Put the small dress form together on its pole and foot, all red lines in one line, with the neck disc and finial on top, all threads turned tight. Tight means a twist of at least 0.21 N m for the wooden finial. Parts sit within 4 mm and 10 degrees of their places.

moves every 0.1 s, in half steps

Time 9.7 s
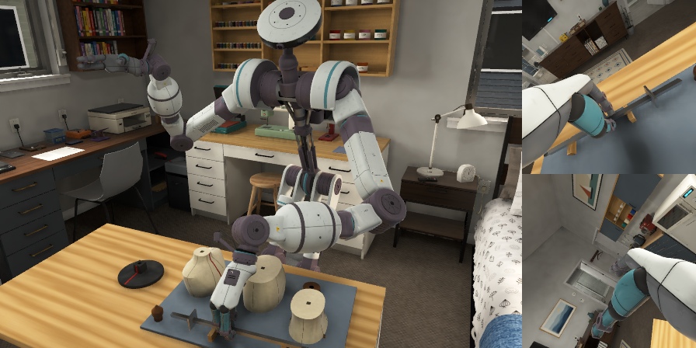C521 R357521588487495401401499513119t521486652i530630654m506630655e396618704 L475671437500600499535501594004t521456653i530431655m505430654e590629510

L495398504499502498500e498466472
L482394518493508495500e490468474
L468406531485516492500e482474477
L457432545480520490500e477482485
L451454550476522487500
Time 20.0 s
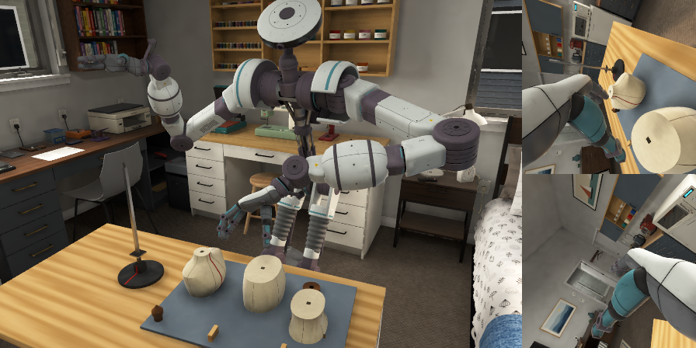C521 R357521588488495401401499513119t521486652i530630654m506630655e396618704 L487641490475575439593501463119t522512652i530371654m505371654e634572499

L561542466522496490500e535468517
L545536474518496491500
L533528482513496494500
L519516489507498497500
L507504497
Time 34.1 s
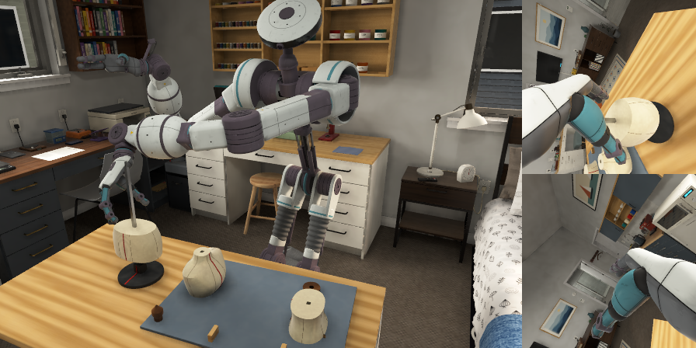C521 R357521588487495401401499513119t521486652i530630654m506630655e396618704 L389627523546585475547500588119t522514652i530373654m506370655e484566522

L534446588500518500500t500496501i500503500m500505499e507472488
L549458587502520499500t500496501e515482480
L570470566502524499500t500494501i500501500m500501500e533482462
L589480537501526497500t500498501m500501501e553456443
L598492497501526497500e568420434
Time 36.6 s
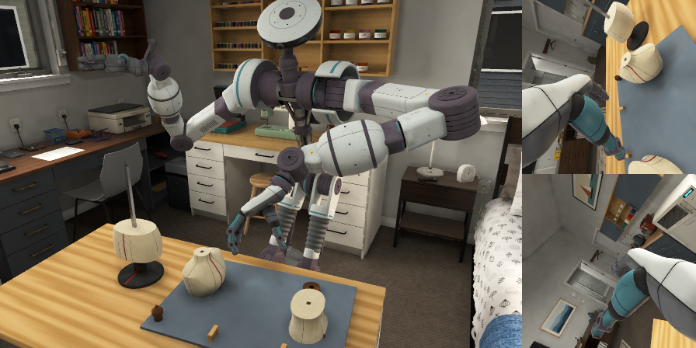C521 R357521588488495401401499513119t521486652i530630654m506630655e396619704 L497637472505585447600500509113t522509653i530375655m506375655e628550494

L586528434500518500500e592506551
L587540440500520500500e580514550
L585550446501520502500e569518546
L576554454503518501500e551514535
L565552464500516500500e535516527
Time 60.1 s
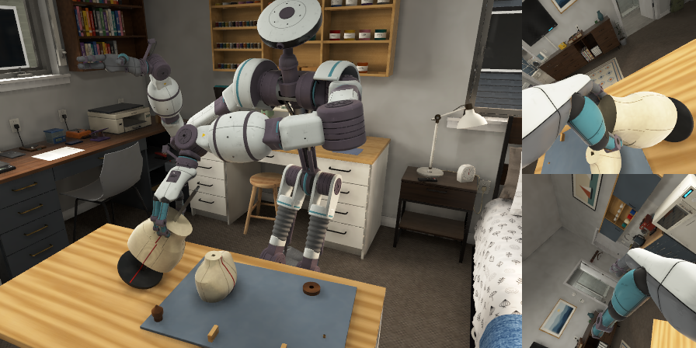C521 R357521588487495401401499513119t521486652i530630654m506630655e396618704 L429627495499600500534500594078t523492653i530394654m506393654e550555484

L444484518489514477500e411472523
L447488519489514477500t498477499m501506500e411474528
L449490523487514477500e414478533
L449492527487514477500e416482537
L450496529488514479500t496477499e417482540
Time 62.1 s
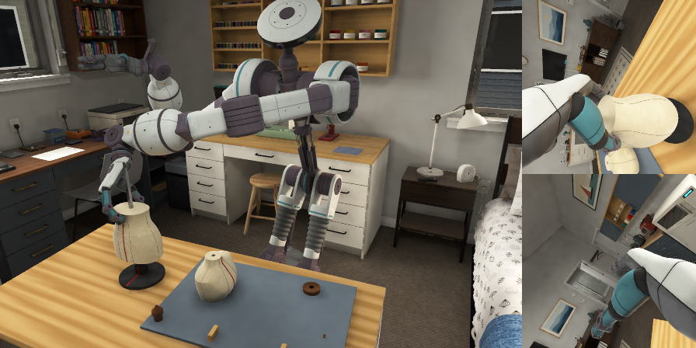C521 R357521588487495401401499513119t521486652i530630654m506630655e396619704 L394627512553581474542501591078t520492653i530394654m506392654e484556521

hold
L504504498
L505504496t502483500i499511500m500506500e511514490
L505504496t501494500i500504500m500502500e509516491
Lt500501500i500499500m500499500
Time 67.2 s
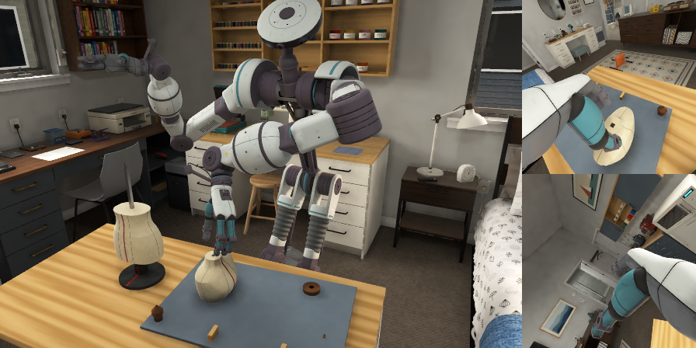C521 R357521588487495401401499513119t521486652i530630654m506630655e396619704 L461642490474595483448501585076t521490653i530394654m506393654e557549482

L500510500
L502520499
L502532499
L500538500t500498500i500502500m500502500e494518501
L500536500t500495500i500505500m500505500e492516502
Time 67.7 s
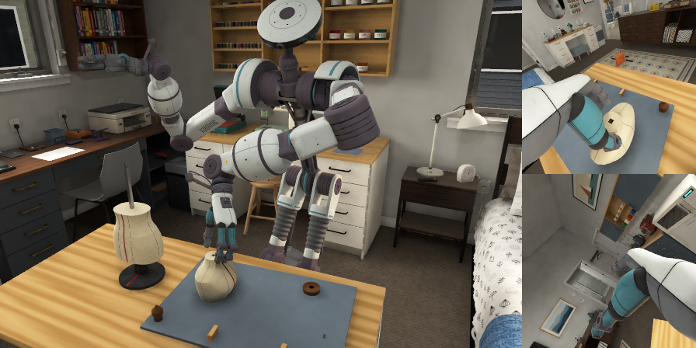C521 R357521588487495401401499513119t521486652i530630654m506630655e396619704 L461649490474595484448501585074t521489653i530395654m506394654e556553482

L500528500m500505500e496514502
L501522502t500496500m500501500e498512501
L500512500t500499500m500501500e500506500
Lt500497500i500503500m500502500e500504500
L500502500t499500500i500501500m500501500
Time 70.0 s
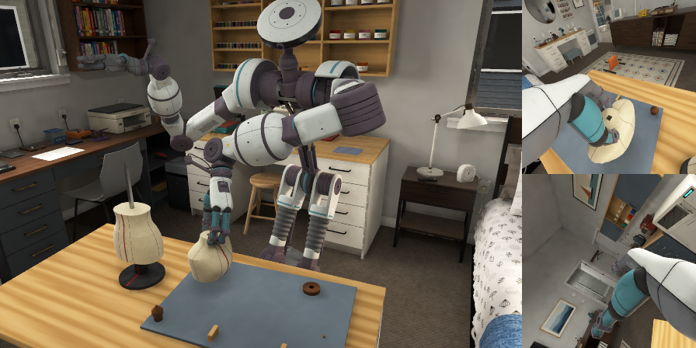C521 R357521588487495401401499513119t521486652i530630654m506630655e396619704 L458633491472595487458500591048t521478653i530408655m506410655e560543482

L472398507500534500500t501486498i499510499m500505499e533438504
L470398508500536500500e534440506
L472400507500536500500t502484497i499511498m501506498e537442507
L472402507500536500500e535450508
L470398508501536502500t502482497i500512497e536450509
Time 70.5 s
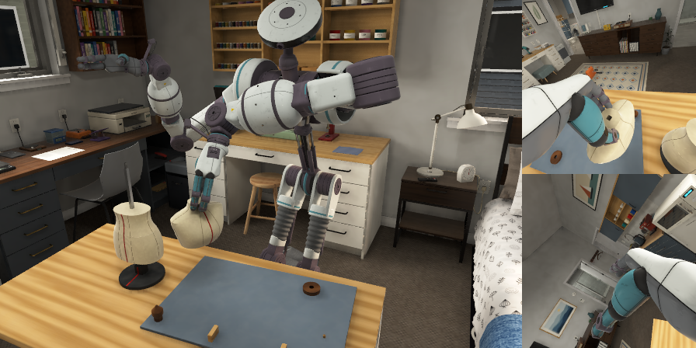C521 R357521588487495401401499513119t521486652i530630654m506630655e397619704 L451606493470595496490501599048t521478653i530408655m506411654e568527484

L470400508501536502500e534454510
L472400507500536500500e531462509
L471398505501536502500e531466509
L470402506501536502500e525466510
L470400508501536502500e519468511
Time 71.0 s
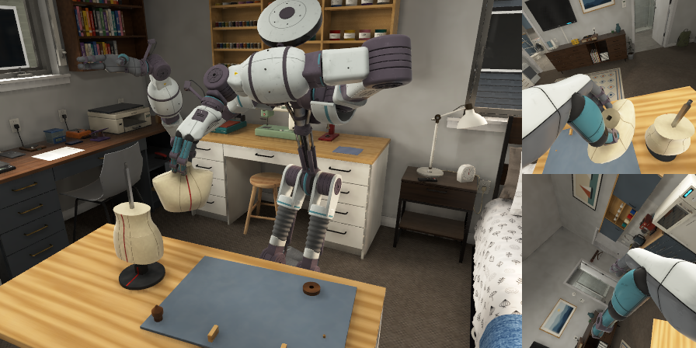C521 R357521588487495401401499513119t521486652i530630654m506630655e396619704 L443579496471595507524501597047t521478653i530408654m506411654e576516487

L470398508501536502500e512474510
L468404507501536502500e506476508
L462414509501534502500e495480507
L456420510501534502500e484486503
L447436515501536502500e470494501
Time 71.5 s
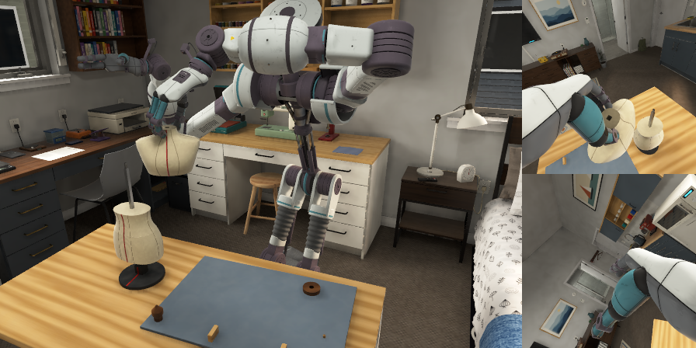C521 R357520588487495401401499513119t521486652i530630654m506630655e397618704 L433554499474595516554501584047t521478653i530408654m506411654e575509489

L440456518501536502500e458500500
L430470521501536502500e445502502
L421484525499536503500
L412500529499536503500
L408516529501534502500
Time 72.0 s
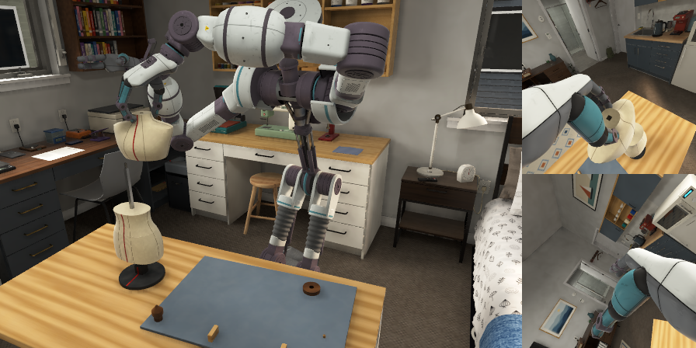C521 R357521588487495401401499513119t521486652i530630654m506630655e396618704 L414548505481595523580501560047t521478653i530408654m506411654e559511489

L415518526501530502500e417526507
L431516522501524502500
L452508516501516502500
L470506512501510502500
L486502507499506503500
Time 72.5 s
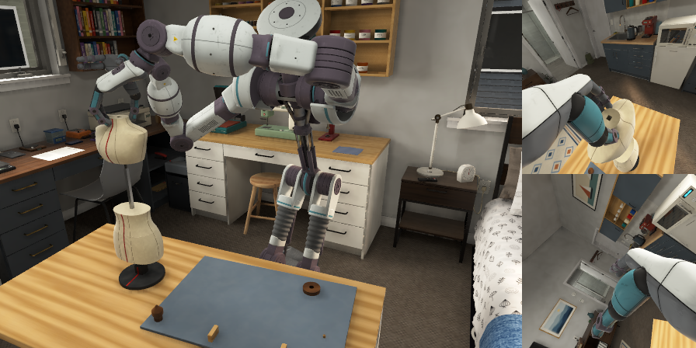C521 R357521588487495401401499513119t521486652i530630654m506630655e396618704 L397551510487595527590500543047t521478653i530408654m506411654e541517491

hold
hold
hold
hold
L502502504496498497500
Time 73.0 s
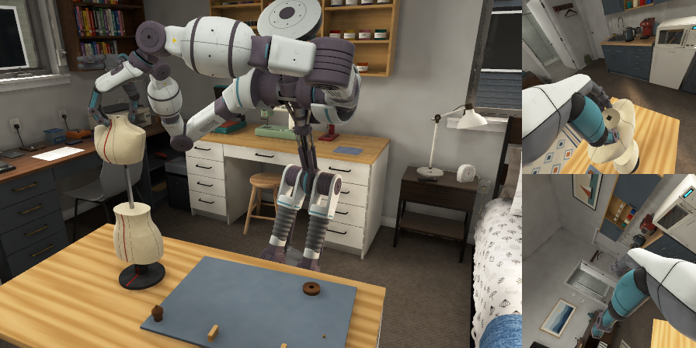C521 R357521588487495401401499513119t521486652i530630654m506630655e396619704 L396551510486595527591501542047t521478653i530408654m506411654e541518491

L504504505491496495500
L502506504492498497500
L501508502
L502510499
L501510497
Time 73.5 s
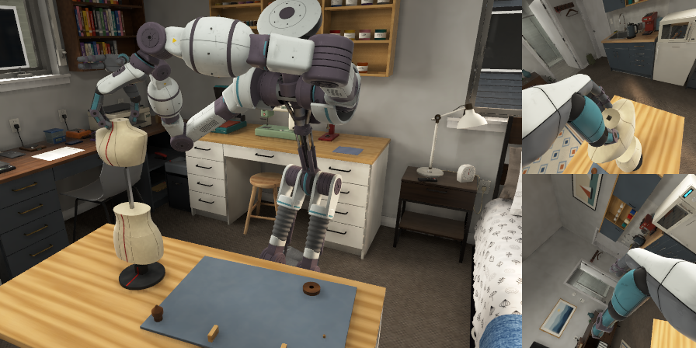C521 R357521588487495401401499513119t521486652i530630654m506630655e396619704 L397554511488597523590501543047t521478653i530408654m506411654e541516492

L500510500
L501510502t503482497m500506499
L501510502e500498500
L500510500e498498501
L500510500e500500500
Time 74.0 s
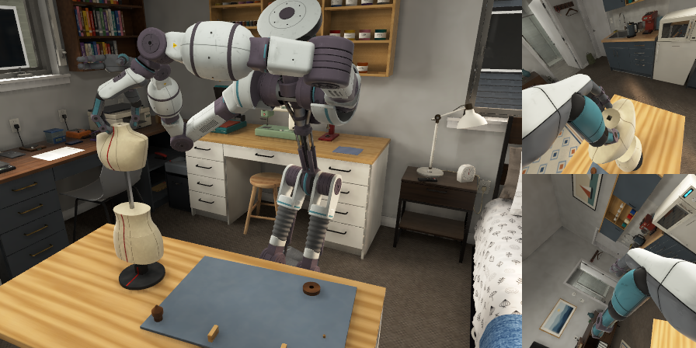C521 R357521588487495401401499513119t521486652i530630654m506630655e396619704 L397557511488597523590501543047t522478653i530408654m506411655e541517491

L500508500
L502512499
L500510500
L500510500
L500510500
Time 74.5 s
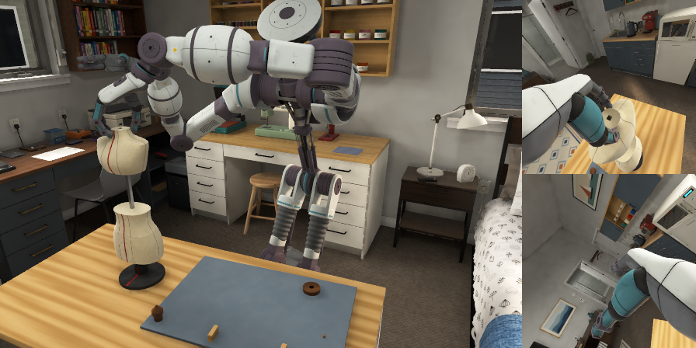C521 R357521588487495401401499513119t521486652i530630654m506630655e396619704 L397560511488597523590501543047t522478653i530408654m506411655e541518491

L500504500
hold
hold
L500514500
L500532500
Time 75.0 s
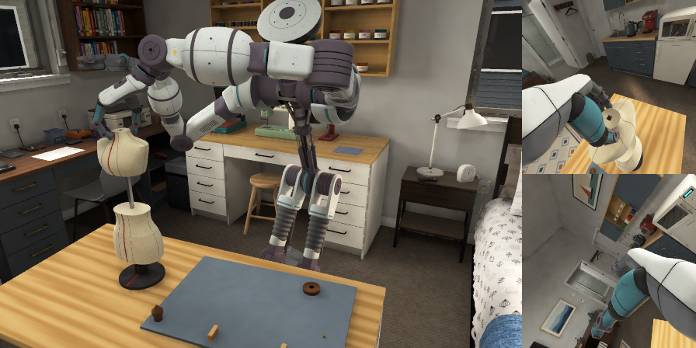C521 R357521588487495401401499513119t521486652i530630654m506630655e396619704 L397562511488597522590501543047t522478653i530408654m506411655e541519491

L502558499499500498500
L501572497499502498500e503528492
L499584498e498534492
L500580500e498534492
L500572500498500501500t501481497e499532494
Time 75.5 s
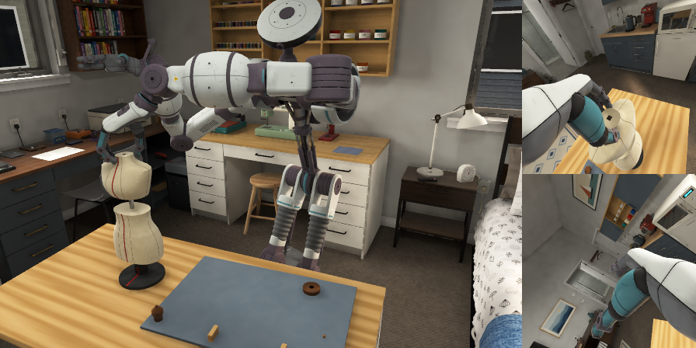C521 R357521588487495401401499513119t521486652i530630654m506630655e396619704 L397581510489597522591500542047t522478653i530408654m506411655e540528488

L502556499e502526495
L501538502e503516496
L503530501
L500514500
L499506498
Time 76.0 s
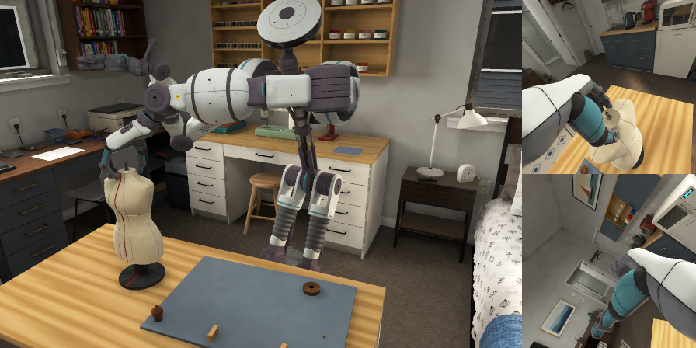C521 R357521588487495401401499513119t521486652i530630654m506630655e396619704 L397592510489597522591501542047t522478653i530408654m506411655e540532488

hold
hold
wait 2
Ri502500500m501500500
Ri503500500m502500500
Ri503500500m503500500
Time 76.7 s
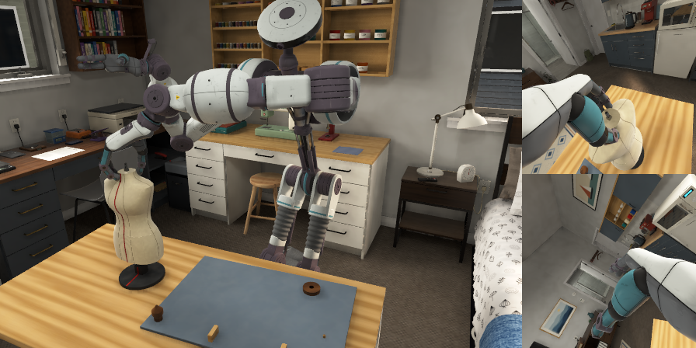C521 R357521588487495401401499513119t521486652i532629654m507630655e396619704 L397592510489597521591501542047t522478653i530408654m506411655e540533488

Lt500482497
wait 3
L500502500t500486498i500509499m500504499
Lt500495500i500503500m500501500
Lt500501500i500499500m500499500
hold
Lt500501500i500499500m500499500
L500502500m500499500
Lt500503500i500497500m500497500
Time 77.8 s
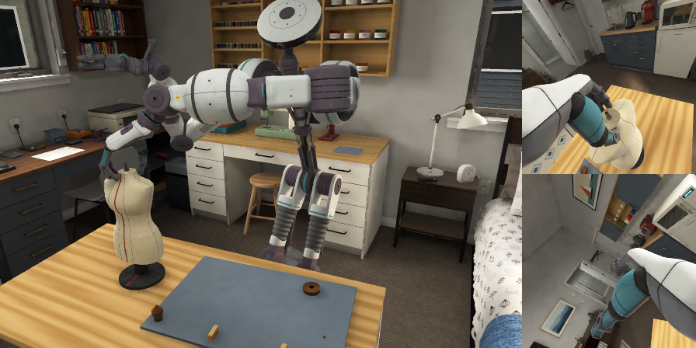C521 R357521588487495401401499513119t521486652i533629654m509630655e396619704 L397592510489597521591501542052t522480654i530406655m506409655e540533488

Lt500506500i500493500m500492500
Lt499507500i499491500m500490500
Lt499503500i500495500
Li500499500m500497500
Lt500499500i500502500
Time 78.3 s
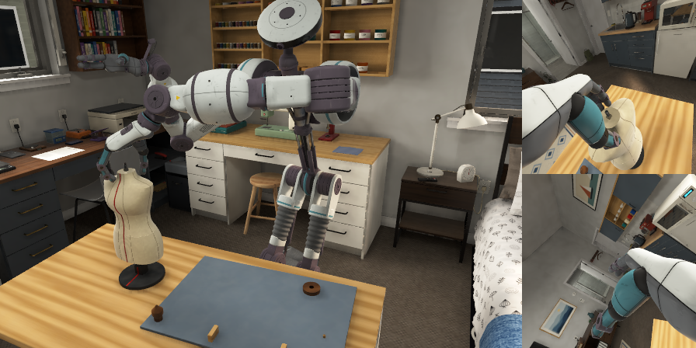C521 R357521588487495401401499513119t521486652i533629654m509630655e396619704 L397592510489597521591501542067t521486654i530398655m506399655e540533488

R503502496t500501500i500496501m500498500 L500496500t500501500i499500500m500499500
R514512482504496500500t500505501i500492501m500495500 L500478500t500504500i500496500m500495500
R527524465510492502500t500508501i500490500m500492500 L505458497t500505500i500495500
R544538445515486504500t500509501i500490500m500490500 L531446487500496500500e534468497
R557550430518482505500t500510500i500491500m500489500 L562448477500490500500e560466491
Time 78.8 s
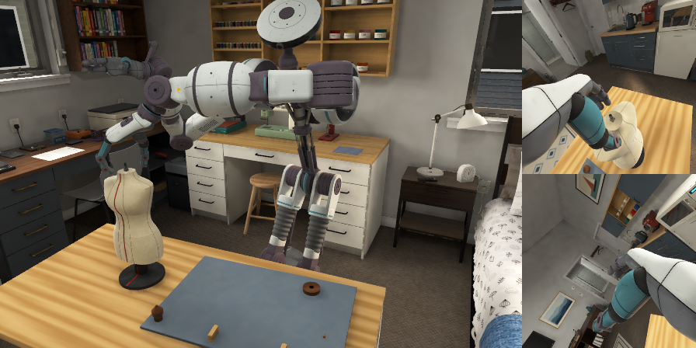C521 R363526581493501400400497507104t522495653i533617654m509622654e396617704 L399585509489597521590501543075t521490654i530394655m506394655e543529487

R564554422521482506500t500510500i500490500m500489500 L585462470500486500500e582472487
R567556418522482505500t500511500i500489500m500490500 L596484464502484499500e595484485
R564554418522480505500t500511500i501496500m500490500 L599494461502482499500
R561554419521480506500t500505500i500496500m500495500 L597498462499482498500
R559556420521480506500t500504500i500497500m500495500e475482461 L596502464499484498500e598500495
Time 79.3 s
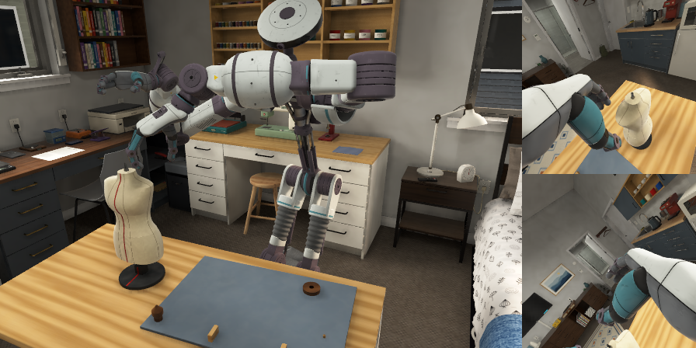C521 R381542559510520402401492488075t522510653i534606655m509606654e390611700 L424579500485597519582502557075t521490654i530394655m506394655e569525484

R561556419522480505500i500498500m500499500e475488448 L599502465501484497500e598500499
R563556418522480505500t500510500i500495500m500495499e477494435 L600500463502482499500e597502504
R564554418521480506500t500502500i500499500m500498500 L600500463502482499500e595506507
R564556418522480505500t500505500i500497500m500497500 L600502463501482497500e592508511
R563554418522482505500t500497500i500502500m500501501 L598500464499484498500e592510515
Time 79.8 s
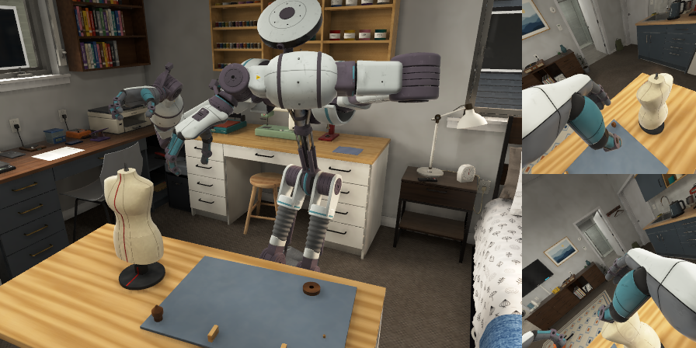C521 R400558538525539412405491469065t522516653i533601655m509602654e385610682 L451580491482597517572501570075t521490654i530394655m506394655e596527486

R563554418521482506500m500501500 L598498464499484498500e594514519
R563558418521480506500 L598502464501484497500e593518522
R563554418522480505500 L598500464502482499500e593520526
R563554418522482505500 L598500464500482500500e588520531
R566558421521482506500 L598500464499482498500e587520533
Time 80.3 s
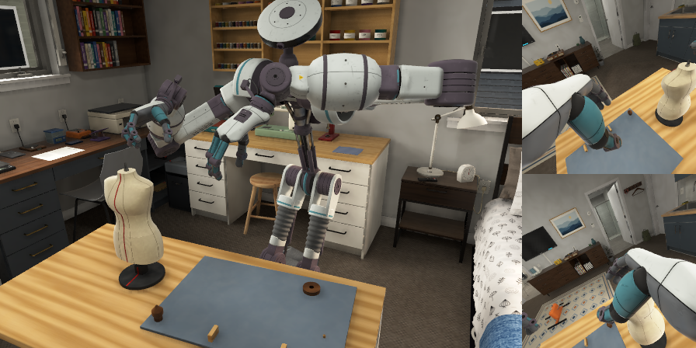C521 R418574517537557427413494451068t522514653i533603655m509603654e385612657 L478580482479597514559502581075t521490654i530394655m506394655e622532493

R570558424519482506500 L598498464499484498500e585526537
R574560433520480508500 L598500464501484497500e584528539
R581560443519480511500 L598498464499482498500e584526544
R587566455517482512500 L599502465499482498500e576530546
R591564467515482513500 L598500464502482499500e572532547
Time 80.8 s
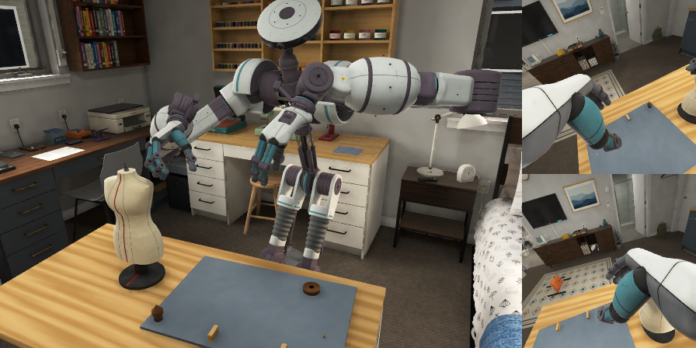C521 R440592501543572446424497435068t522514653i533603655m509603654e390614635 L505580472477597509545502589075t521490654i530394655m506394655e644540505

R594564479514480515500 L598500464502482499500e568532549
R595568485512480516500 L598500464499484498500
R597568489512482516500 L599500465499484498500
R598566490512482516500 L599500465499482498500
R599566490513480518500 L598500464500482500500
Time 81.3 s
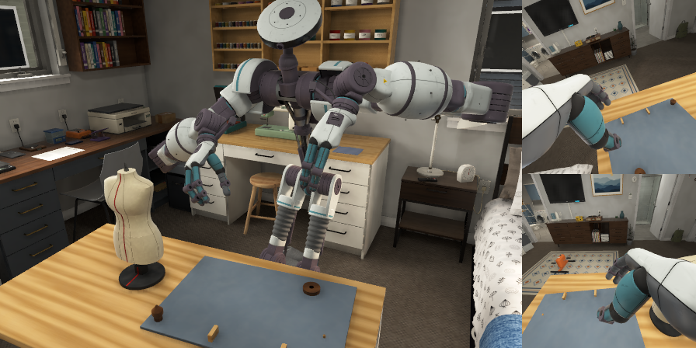C521 R466611498539584462437495422068t522514653i533603655m509603654e397618622 L532580462476597506530501595075t521490654i530394655m506394655e662549520

R597566489513480518500e539514443 L598500464500482500500
R597566489512480516500 L598500464499482498500
R599568490514482515500 L598500464499482498500
R599566490512482516500 L596500464502482499500e533532549
R599568490512480516500 L598500464500482500500e526534545
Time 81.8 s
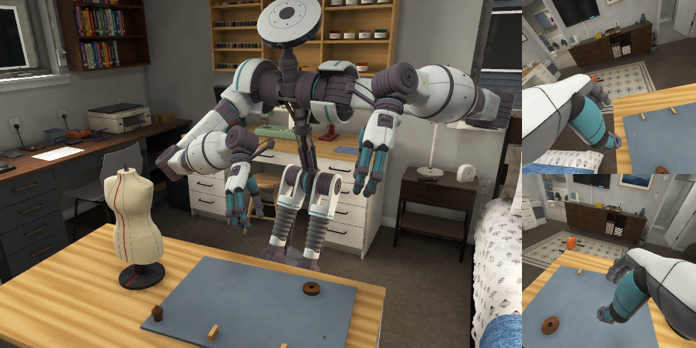C521 R493629496530593479453495412068t522514653i533603655m509603654e409621606 L559580453475597503514501599075t521490654i530394655m506394655e673557535

R599570490512480516500e547494437 L597500462499482498500e525530543
R599566488511480517500e526446421 L598498464499484498500e524522540
R594576488511482519500e526440416 L598504464501482497500e521520539
R587578482511482519500 L596500464499482498500e517522534
R583586478511480517500 L586500467499484498500
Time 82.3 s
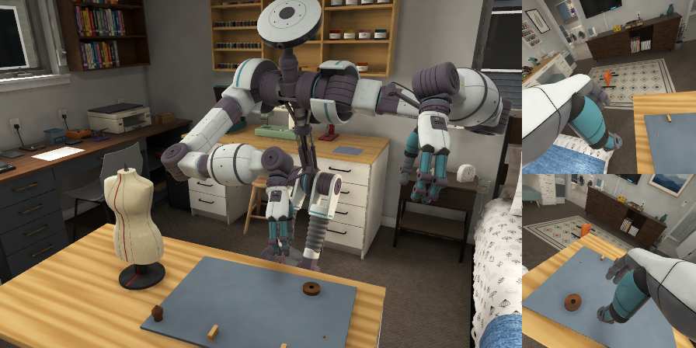C521 R518650494516599494471499404068t522514653i533603655m509603654e421613586 L585580443476597499497501600075t521490654i530394655m506394655e679564546

R574588473508480516500 L575498472500486500500
R560582473505482515500 L559500480500490500500
R548574475503484514500 L541500484499492498500
R534558479502488513500e545512478 L521498492
R523542484500492509500 L505500497
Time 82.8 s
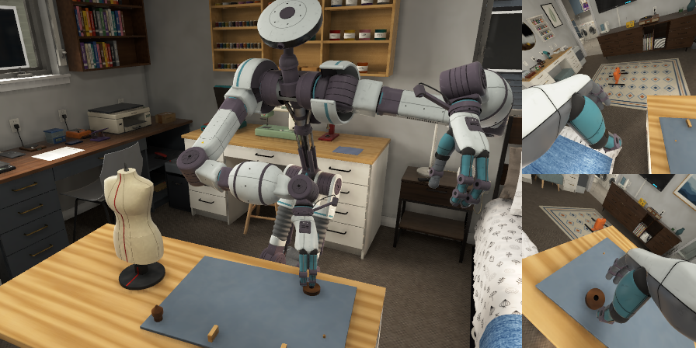C521 R533671488501600501486501401068t522514653i533603655m509603654e437614576 L600580438476597497489501599075t521490654i530394655m506394655e681566550

R513524494
R504506498
hold
hold
hold
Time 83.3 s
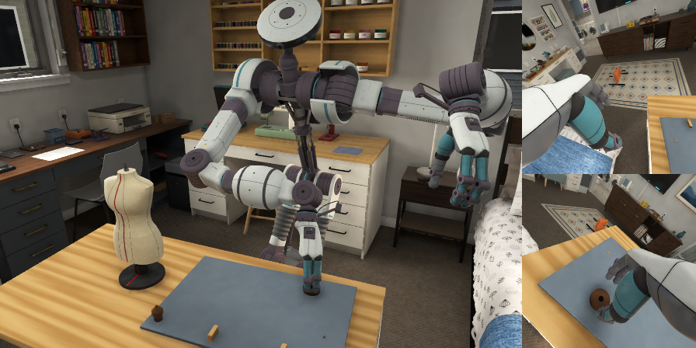C521 R535674487500600500488500401068t522514653i533603655m509603654e439615575 L600580438476597496489501599075t521490654i530394655m506394655e681566550

R500504500
R503508501
R503512501
R504512503500498500500
R502512504
